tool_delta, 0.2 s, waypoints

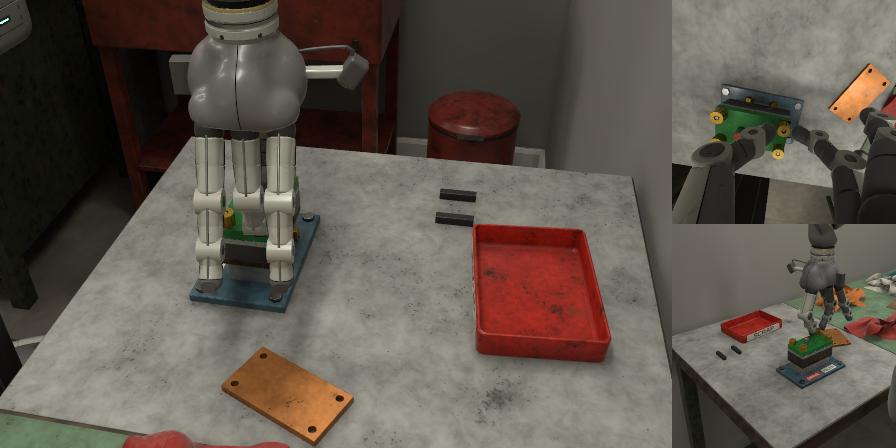R -82 402 566, 0 100 0, -6 0 -100, 20, tips 0 -23 176, 30 100 174, 0 20 178, -30 105 172. Base. Camera 512, -2 60 80, 100 3 0

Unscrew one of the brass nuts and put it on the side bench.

R500500500500500556501t500499500i500516490m500501500r500511492 B500500500
